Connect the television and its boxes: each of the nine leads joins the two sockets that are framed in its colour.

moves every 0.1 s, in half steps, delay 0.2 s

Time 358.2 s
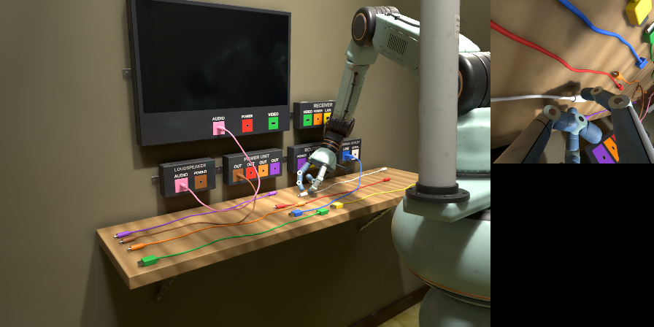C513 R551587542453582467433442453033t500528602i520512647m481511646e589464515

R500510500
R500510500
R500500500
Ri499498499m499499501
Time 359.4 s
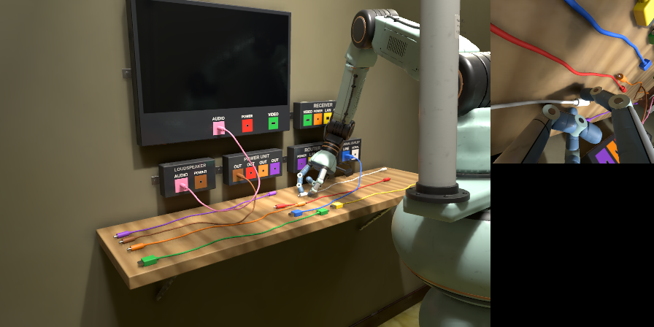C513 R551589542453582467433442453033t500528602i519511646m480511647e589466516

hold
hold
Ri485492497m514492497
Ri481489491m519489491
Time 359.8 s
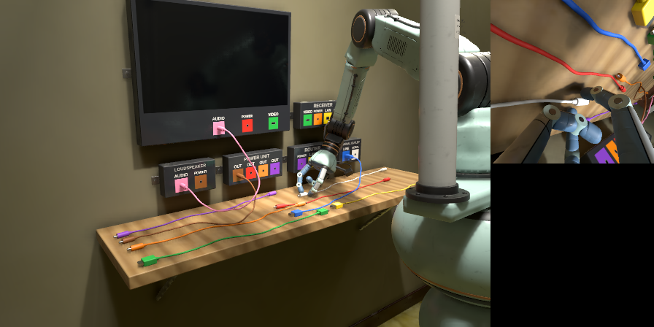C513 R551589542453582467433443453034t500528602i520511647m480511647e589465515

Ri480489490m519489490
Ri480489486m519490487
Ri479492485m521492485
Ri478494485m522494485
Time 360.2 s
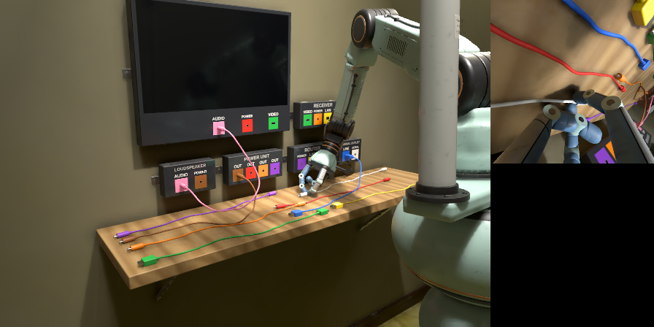C513 R551589542453582467433442453017t500528602i510503644m489503643e589465515

Ri481498488m520498488
Ri482498489
Rt500500499m519498488
Ri482498489
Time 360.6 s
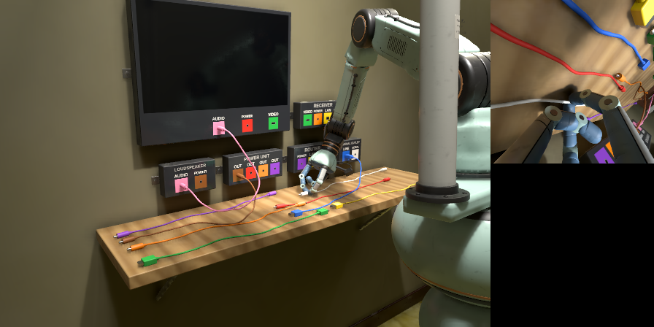C513 R551589542453582467433442453013t500528602i507499641m491500641e589465515

hold
hold
R504476502500506500500
R512452503500512500500
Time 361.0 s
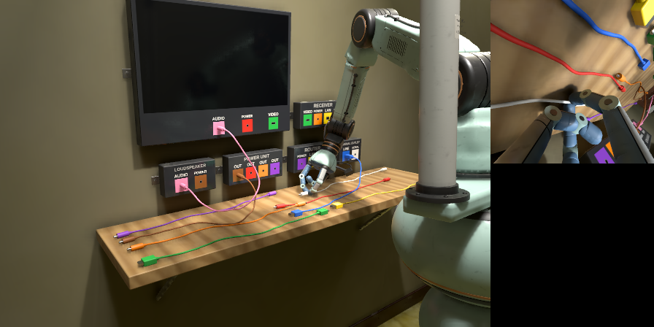C513 R551589542453582467433442453013t500528601i508499641m491500641e589465515

R522442504500522500500
R530450503500532500500
R535460507500536500500
R535468509498536500500
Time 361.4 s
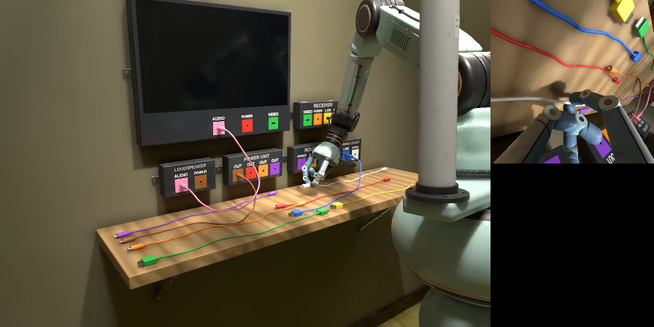C513 R554580542450582472429443460013t500528602i508499641m491500641e592457512

R535472511498534500500
R533474513500534500500
R535474513500536500500
R536472515500536500500
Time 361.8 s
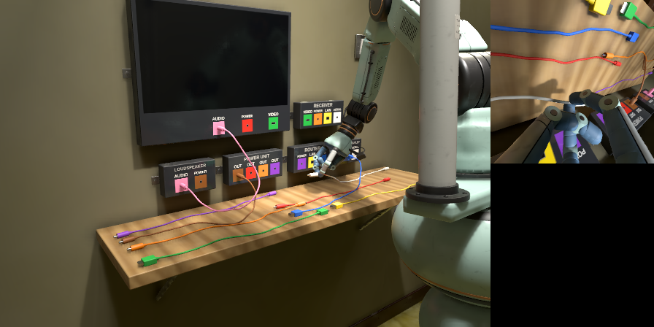C513 R561573544444582486421442481013t500528601i507499641m491500641e598448508

R536466521500534500500
R537462526500534500500
R539454532500536500500
R540446534500536500500
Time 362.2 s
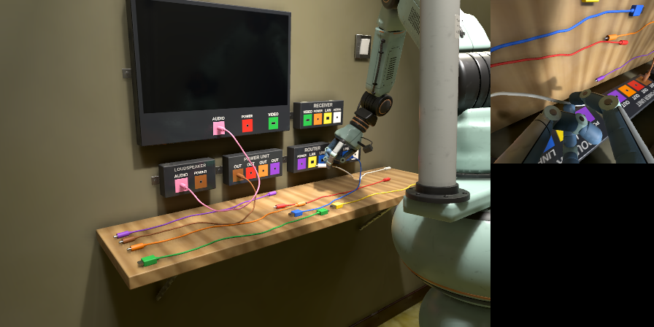C513 R569566548442582502418442503013t500528601i507499641m491500641e603441503

R542440536500536500500
R539440532500536500500
R537444526500536500500
R536448521500536500500
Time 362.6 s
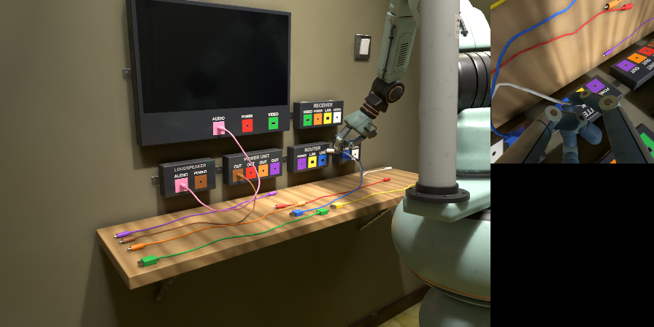C513 R578555556445581518422442525013t500528602i507499641m491500641e607433495

R535454513500536500500
R533456509500536500500
R529460511500534500500
R525462514502536500500
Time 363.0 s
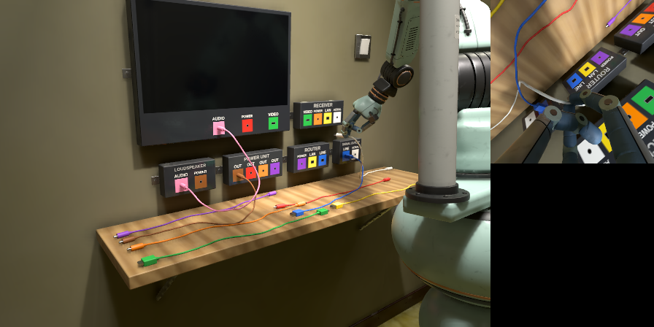C513 R586543561451581532432442545013t500528601i507499641m492500641e609426486

R517464524502536500500
R504468536500534500500
R490480541500522500500
R480490540500512498500
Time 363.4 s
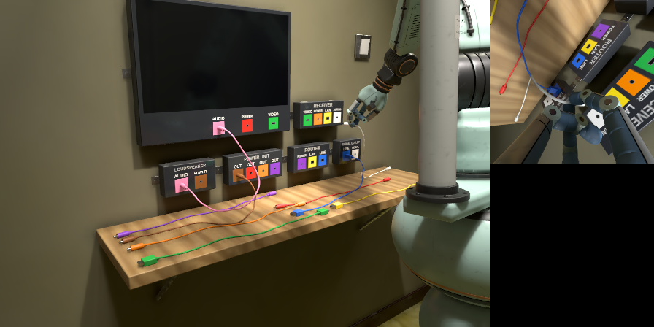C513 R592535565462581545447441561013t500528602i507499641m492500641e608421478

R486496525
hold
hold
R500500500
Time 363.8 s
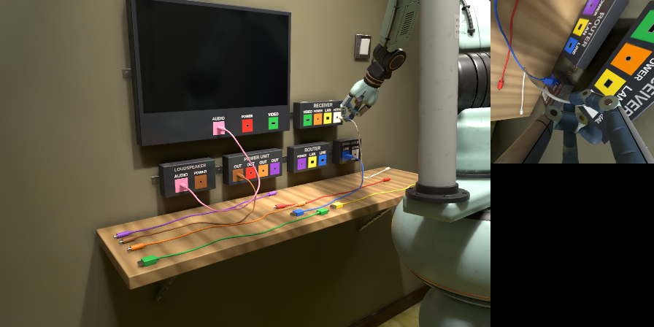C513 R590532573468581548454442567013t500528601i507499641m492500641e606421480

hold
R500502504
R501504506
R501504506
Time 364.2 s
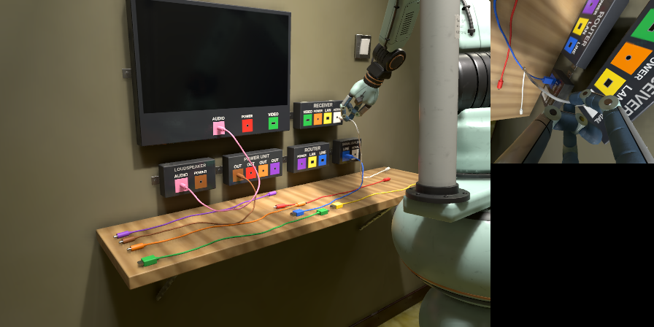C513 R590532573468581549454442567013t500528601i507499641m492500641e606421480

R501504506
R499502506
R497502506
R497500506
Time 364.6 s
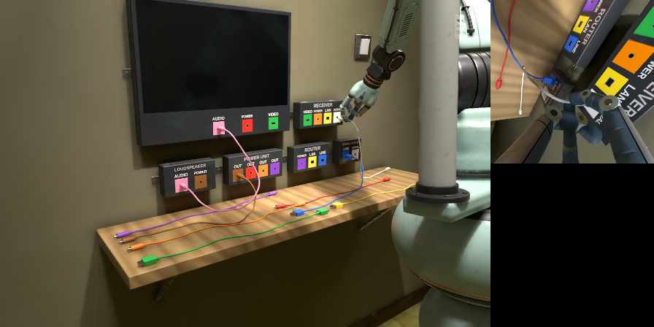C513 R590532574468581549454442567013t500528602i507499641m492500641e606422481

R497500506
R497500506
R500500500
hold
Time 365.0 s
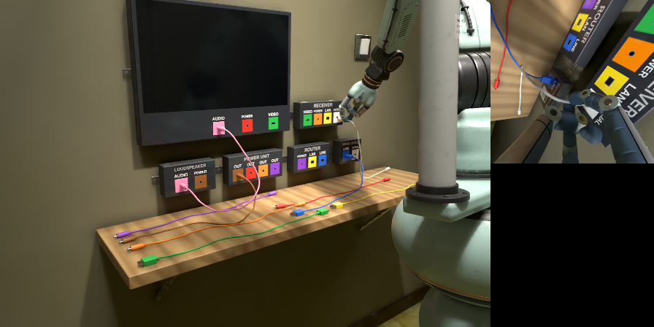C513 R589533575468581548454442567013t500528601i508499641m492499641e606423482

hold
hold
hold
hold
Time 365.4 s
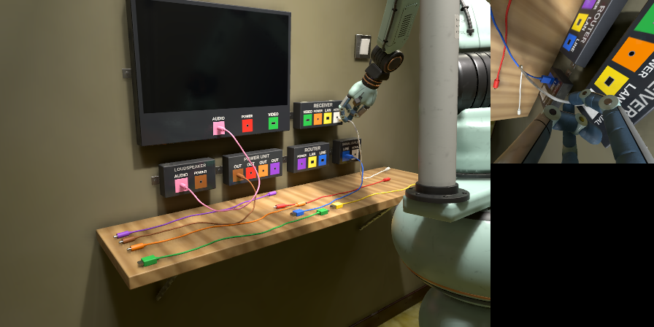C513 R589533575468581549454442567014t500528602i508498641m492499641e606423482

R498498502
R498494502
R498492502
R498494502
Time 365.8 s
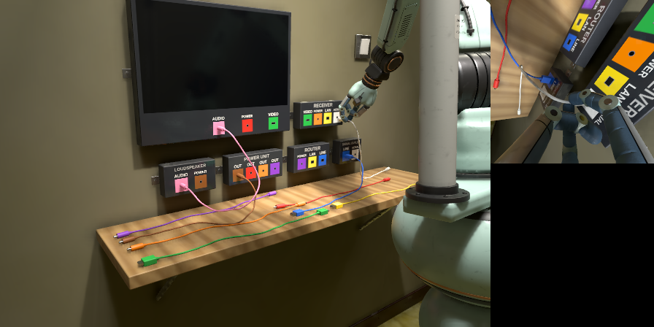C513 R589532575468581549454442567014t500528601i508498641m491498641e606423482

R498494502
R498494502
R496496500
R494500501
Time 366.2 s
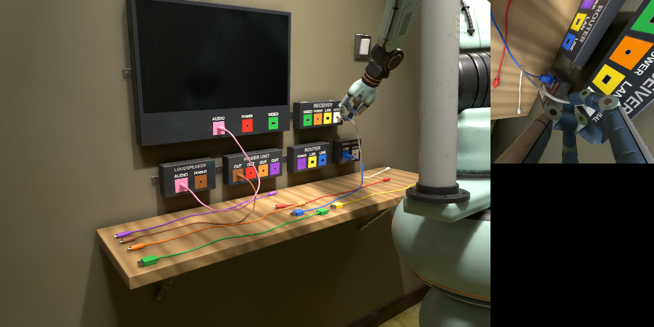C513 R589531575468581549454442567014t500528601i508498641m492498641e606422481

R500502504
R507502507
R503502506
R496502502
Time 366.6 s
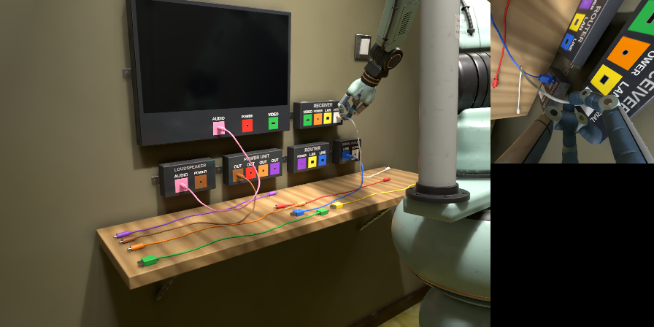C513 R589531576468581549454442567013t500528602i508498640m492499641e605422481

R494500503
hold
R496502502
hold
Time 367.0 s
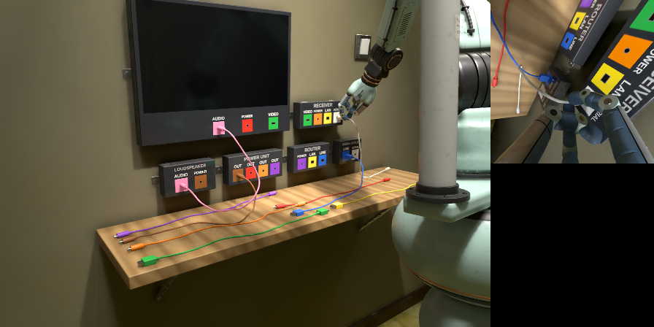C513 R589531576468581549454442567014t500528601i507497640m492499641e606423482

hold
hold
R491500509502500502500
R485500516504500504500
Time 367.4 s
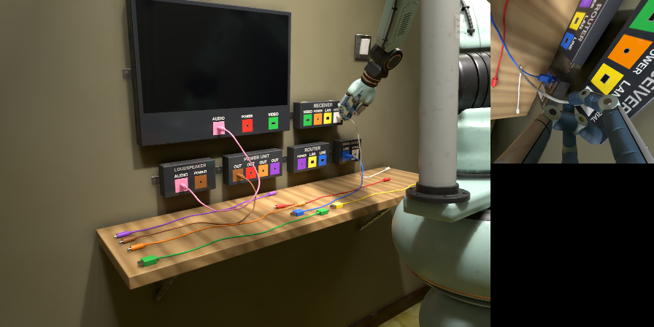C513 R589531576468581549454442567014t500528602i507497640m492498641e605423482

R482500518507500505500
R482500522507500505500
R482502524506500503500
R480502526506500503500
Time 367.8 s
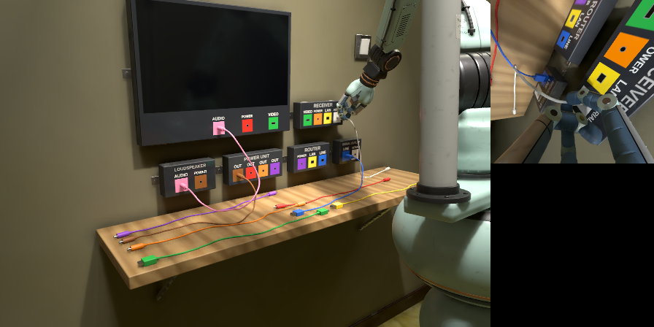C513 R587531578466579551456439566016t500528601i507494638m491495639e605423482

R482502524t500500501
R486504519
R495506509502498502500
R502506498
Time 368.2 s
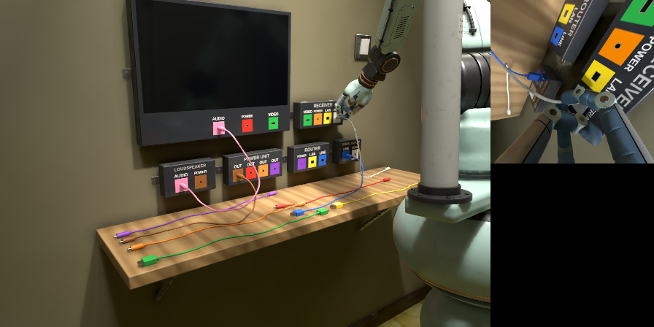C513 R585530579464577553457436564022t500528602i507487635m491488636e605424483

R509506489
R511506485i482506492m520506491
R507504487
R503502494
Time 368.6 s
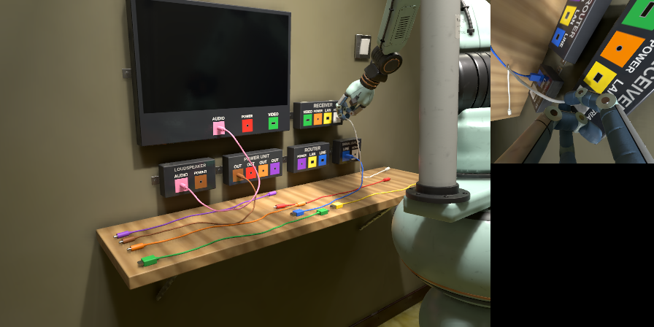C513 R587531578464576554457435563016t500528602i507493638m491494639e606423482

hold
hold
Ri513507502m488507500
Ri511506500m490506499
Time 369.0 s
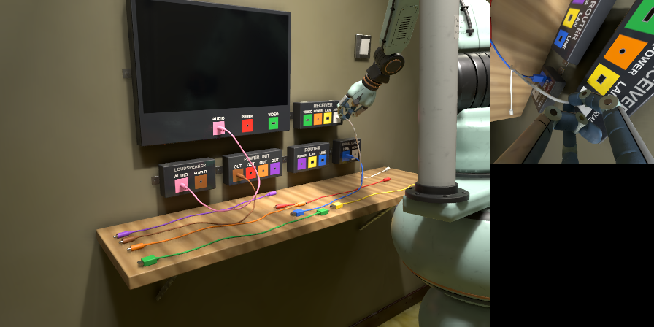C513 R587531577463576554457435563013t500528602i507498640m491499641e606423482

Ri511505498m489505498
Ri515509503m486508503
Ri507507505m494507505
Ri501505505m500505505
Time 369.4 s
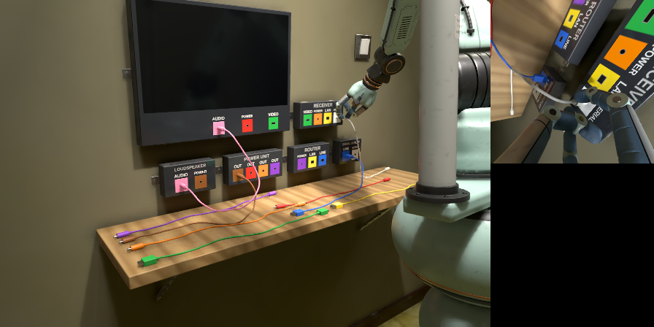C513 R588531576463576554457435563025t500528602i516504640m483504640e606423481

Rt500500499i497502504m504502504
hold
Ri498501502
Rt500500501m501500501
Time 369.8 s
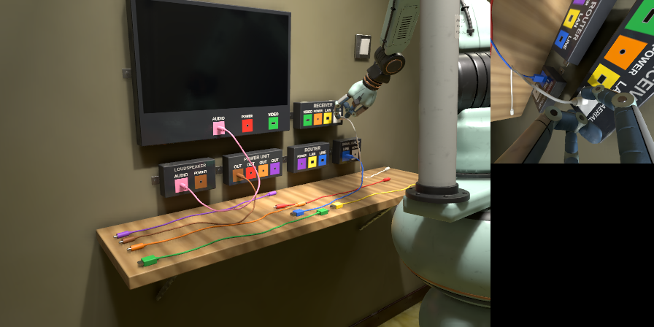C513 R588531576463576554457435563035t500528602i522511645m478511645e606423481

hold
hold
R516490480500504500500
R534484460502510500500
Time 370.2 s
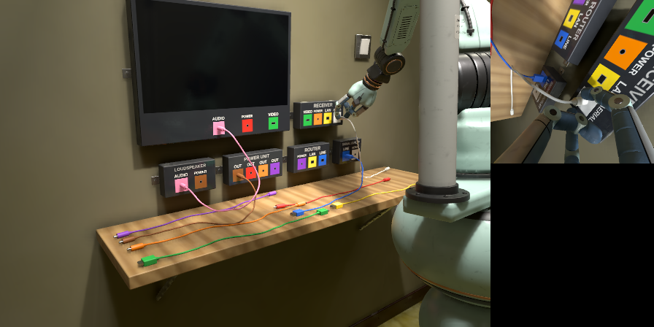C513 R588531576463576554457435563034t500528602i520512647m480511647e606423481

R546488457504522502500
R551500469504532502500
R551512485502536502500
R548520499502538502500
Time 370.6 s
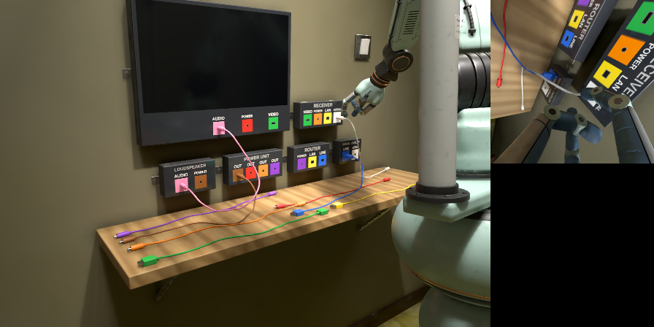C513 R594529570468575558464433565033t500528603i520512647m480511647e607419475

R547526507502538500500
R551528511502540500500
R556528517502538500500
R560530520502538498500
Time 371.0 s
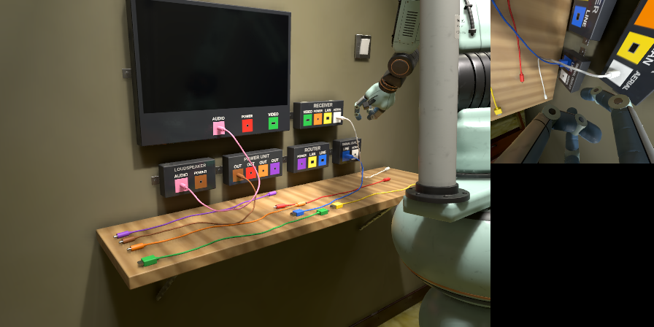C513 R605533569484573566484432571033t500528603i520512647m480511647e608419475

R569532525500540498500
R573534529498540500500
R580536532498538500500
R586540538498540500500
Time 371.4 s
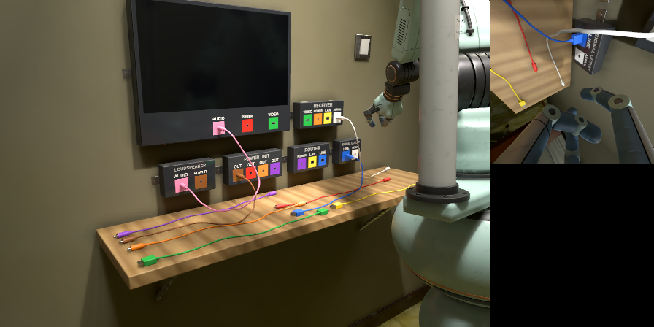C513 R619539573504573568504431573033t500528603i520512647m480511647e609423482

R585542544498538500500
R585546548498536500500
R578546553496532500500
R568544556496528500500
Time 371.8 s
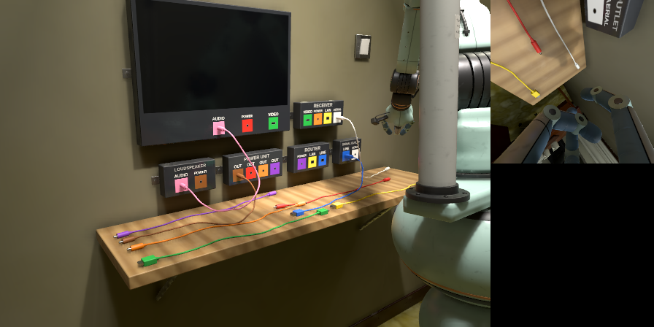C513 R637548581522574563525433570033t500528603i520512647m480511647e613431493

R550538555496520502500
R536536559496512502500
R516536561496504502500
R500536562496498502500
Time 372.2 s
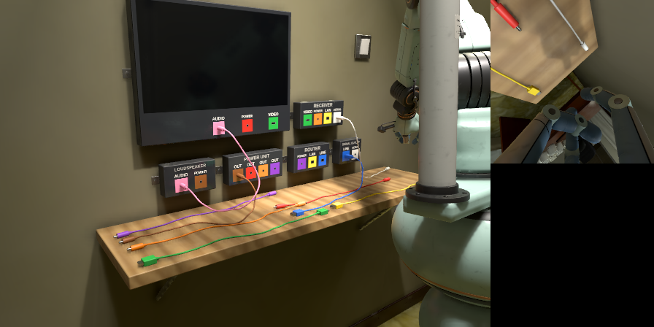C513 R652558592533577555540436566033t500528603i520512647m480511647e618443504

R486534564496494502500
R476538565496490502500
R464548564494484503500
R460556560494480503500
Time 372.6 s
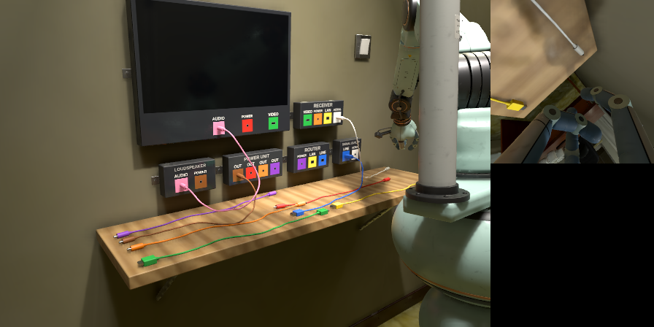C513 R653566606532579552541439568033t500528603i520512647m480511647e620456513

R468556543498484502500
R482548522500492502500
R491528507500496500500
R498510500
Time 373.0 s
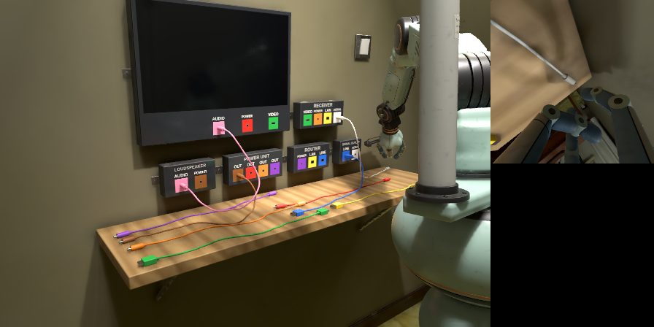C513 R646577618524582552534442574033t500528603i520512647m480511647e618471520

hold
R502500500
hold
R500500500
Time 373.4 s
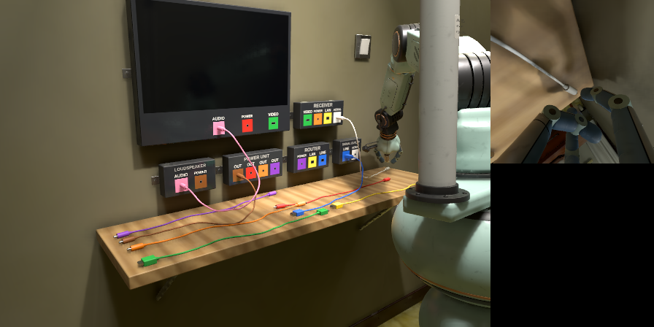C513 R644581619524582552533443575033t500528603i520512647m480511647e618474521

R500504500
R500510500
R500512500
R500512500
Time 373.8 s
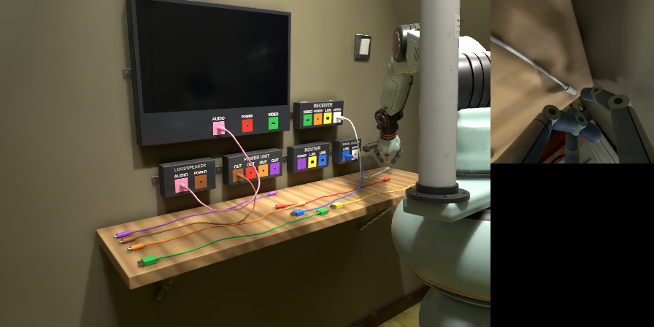C513 R645581619523582552533443575033t500528603i520512647m480511647e618475521

R500510500
R500510500
R500512500
R500512500
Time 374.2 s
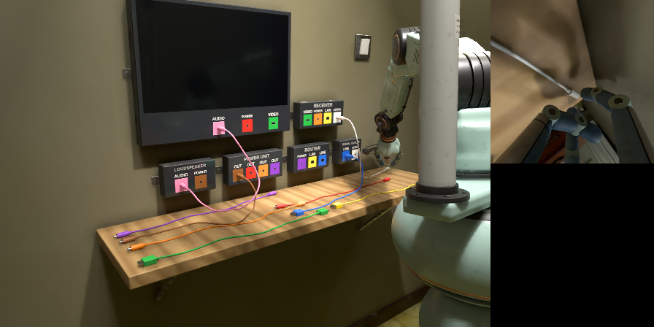C513 R645584619524582552533443575033t500528603i520512647m480511647e618477521

R500510500
R500510500
R500512500
R500510500
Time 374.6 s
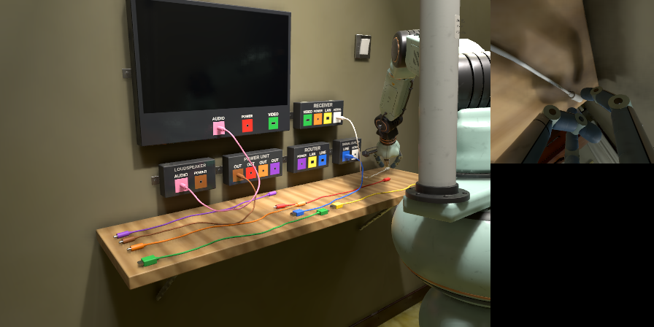C513 R645586619524582552533443575033t500528603i520512647m480511647e619478522

R500510500
R500510500
R500510500
R500500500
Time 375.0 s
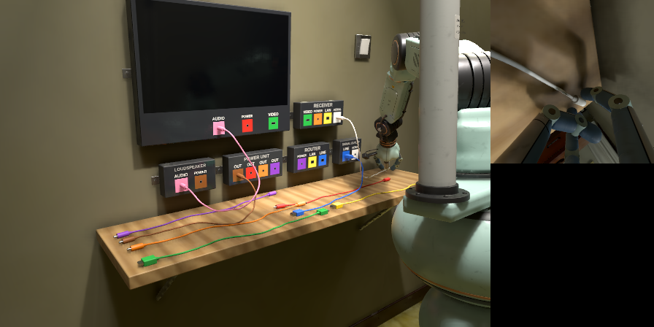C513 R645589619523582552533443575033t500528603i520512647m480511647e619480522

Rm501500500
hold
hold
hold
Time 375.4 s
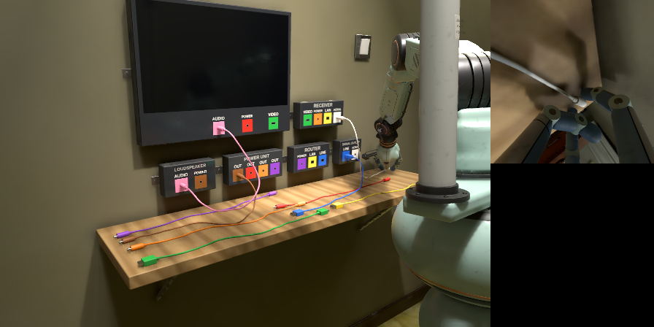C513 R645589619524582553532442575033t500528603i520512647m480511647e619480522

hold
R500498500
R500496500i500499499
hold
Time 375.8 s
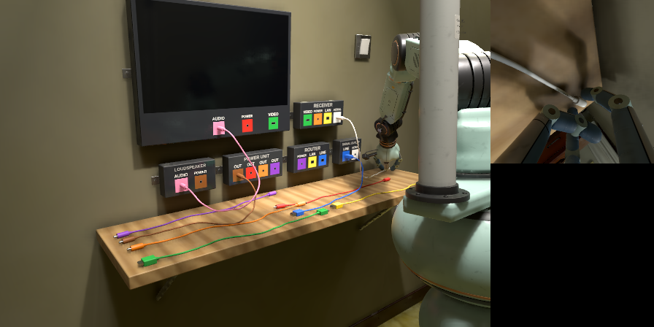C513 R645589619523582553533442575033t500528603i520512647m481512647e619480522

hold
hold
R494500497i500500501
R487500495
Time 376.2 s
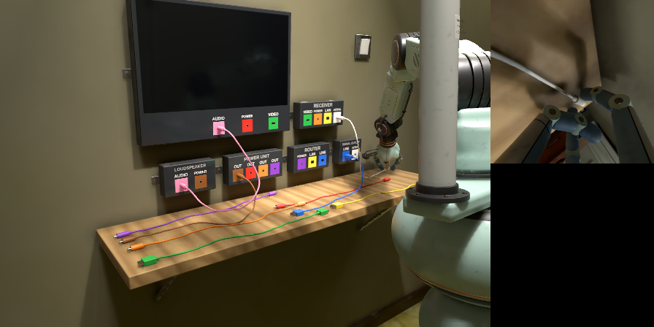C513 R645588619523582552533443575033t500528603i519511646m481512647e619480522

R490500497
R496500498
hold
hold
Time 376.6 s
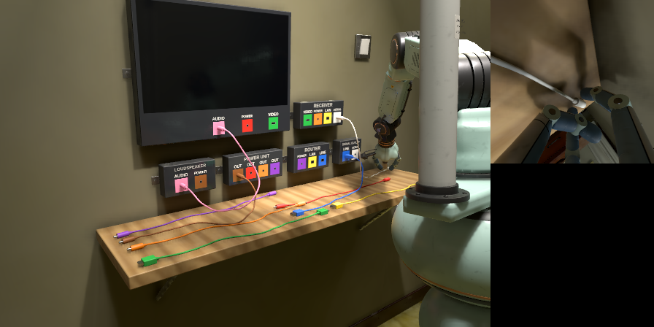C513 R643588618524582553533442575033t500528603i520511647m481512647e618479522

Ri484491496m515491496
Ri481489491m519489491
Ri481489490m519489491
Ri480489486m519489487
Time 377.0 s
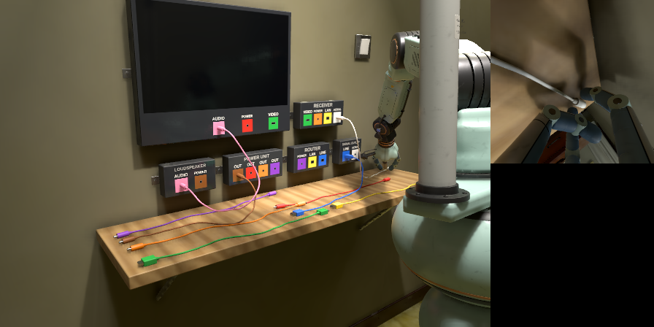C513 R643588618523582552533442575029t500528603i517510647m483510646e618479522

Ri478492485m522492485
Ri478494485m522495485
Ri478496486m522497486
hold
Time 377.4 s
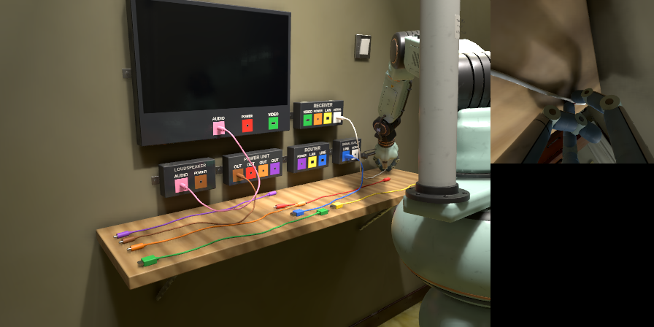C513 R643588618523582553533442575016t500528603i510500643m490500643e618479522

hold
hold
Rt500500499i510506499m490506499
hold
